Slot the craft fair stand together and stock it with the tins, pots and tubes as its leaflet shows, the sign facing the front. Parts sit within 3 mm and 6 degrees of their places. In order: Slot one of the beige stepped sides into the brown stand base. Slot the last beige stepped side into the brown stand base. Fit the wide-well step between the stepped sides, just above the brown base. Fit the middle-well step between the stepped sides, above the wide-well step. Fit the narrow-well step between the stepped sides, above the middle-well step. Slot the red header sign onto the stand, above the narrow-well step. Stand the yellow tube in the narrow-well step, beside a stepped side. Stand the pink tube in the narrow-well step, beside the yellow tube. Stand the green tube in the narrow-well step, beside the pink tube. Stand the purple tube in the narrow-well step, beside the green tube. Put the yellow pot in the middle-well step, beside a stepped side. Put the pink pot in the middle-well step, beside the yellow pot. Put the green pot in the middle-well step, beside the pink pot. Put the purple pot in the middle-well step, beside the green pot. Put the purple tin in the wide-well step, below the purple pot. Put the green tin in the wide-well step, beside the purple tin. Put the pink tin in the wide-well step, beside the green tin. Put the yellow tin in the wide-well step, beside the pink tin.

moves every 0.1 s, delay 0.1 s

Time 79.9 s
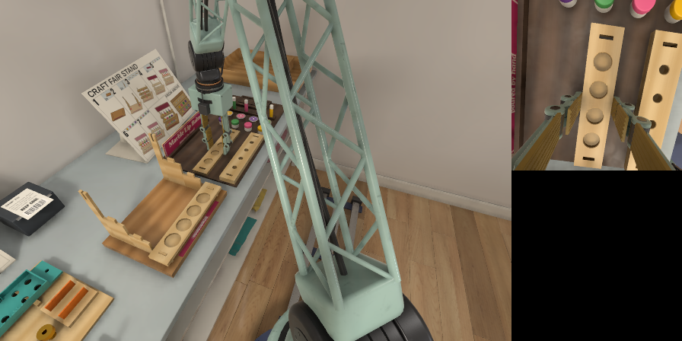C544 R464652441500600500593500462057e494479369 E462544

R500485500
R501471497
R500460493
R501452483
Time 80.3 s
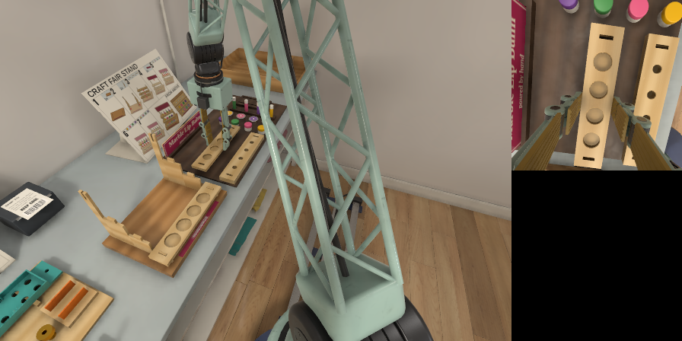C544 R465644440500600501593500462057e496475366 E462544

R501452474
R500457464
R498464456
R496472450
